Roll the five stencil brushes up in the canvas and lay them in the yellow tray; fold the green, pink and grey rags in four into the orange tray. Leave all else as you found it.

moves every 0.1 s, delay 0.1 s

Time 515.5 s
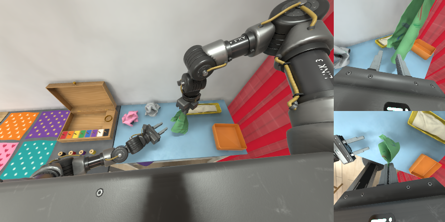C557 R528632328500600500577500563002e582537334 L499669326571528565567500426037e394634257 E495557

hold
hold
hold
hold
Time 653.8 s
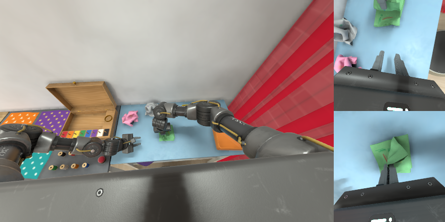C557 R497702329508599514599491511003e548612315 L456695310547579540507542409030e372601280 E495557

R495514499
R496514499
R497512499501500499500
R497509500
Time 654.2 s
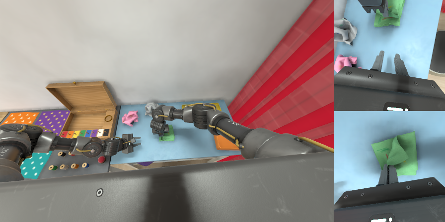C557 R494708328508599514599490511003e545614312 L456695310547579540507542410030e372601280 E495557

R498506499
Re497498500
R500501500
hold
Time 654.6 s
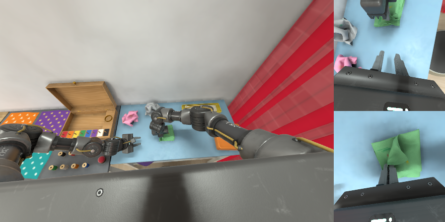C557 R494711328509598515599489511003e542615311 L456695310547579540507542410030e372601280 E495557

hold
hold
R497500499500501500510
R494499499500501499523
R492499499500500498500
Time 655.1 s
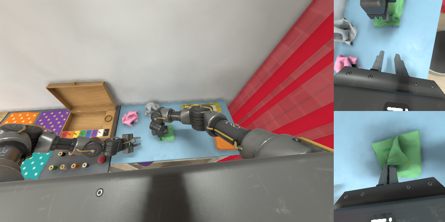C557 R493711328509598515599489510003e542614311 L456695310547579540507542410030e372601280 E495557

R492499499500500498523
R492500499
R493500500500500499500
R495500500500500499500
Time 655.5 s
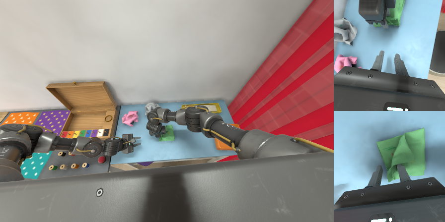C557 R490711328511598515599487510040e536614309 L456695310547579540507542410030e372601280 E495557

hold
hold
hold
hold
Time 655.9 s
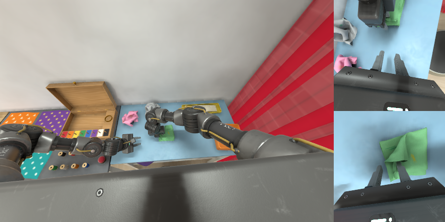C557 R488711328512598515599486510040e534613308 L456695310547579540507542410030e372601280 E495557

hold
hold
hold
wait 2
R500502500
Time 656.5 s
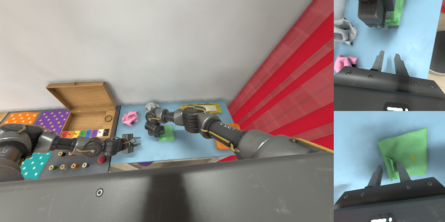C557 R488711328512598515599486510040e534613308 L456695310547579540507542410030e372601280 E495557

R500505500
R500506499
R500505500
hold
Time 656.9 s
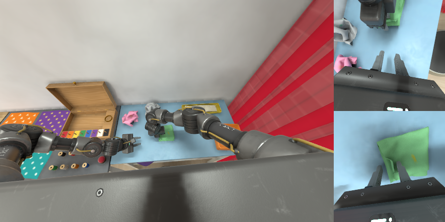C557 R488712328512598515599486510040e533614307 L456695310547579540507542410030e372601280 E495557

hold
R500500500
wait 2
R500501500
R500502500
R501502500
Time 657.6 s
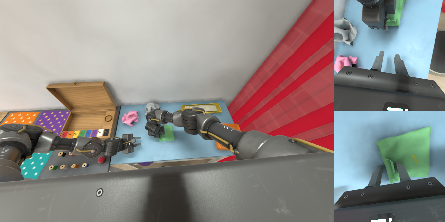C557 R488713328512598515599486510039e533614307 L456695310547579540507542410030e372601280 E495557

R501502500
hold
R501503500500500499494
R502502500
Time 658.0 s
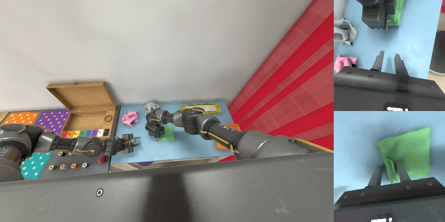C557 R488713328512598515599487510039e533614307 L456695310547579540507542410030e372602280 E495557

R504502500500500500489
R506502501
R506501501500500500493
R506501501
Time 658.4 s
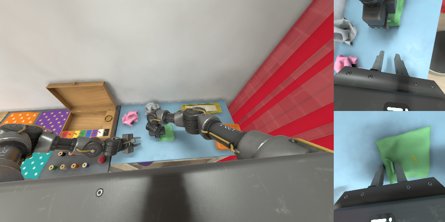C557 R489714328512598515599487510023e534615307 L456695310547579540507542410030e372602280 E495557

R505501501500500499490
R505501501500500499490
R505501501500500499493
R507502501500500500494
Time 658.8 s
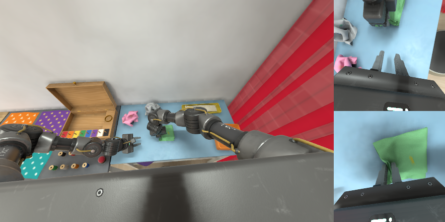C557 R491714329512598515599486510012e535615308 L456695310547579540507542410030e372601280 E495557

R508501501500500500494
R506501501
hold
hold
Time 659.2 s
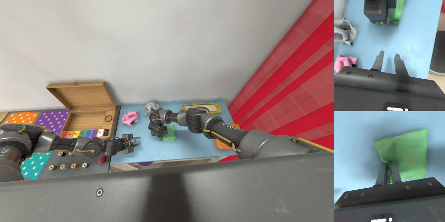C557 R493714329512598515598486510009e538615308 L456695310547579540507542410030e372601280 E495557

hold
hold
R501502499
hold
hold
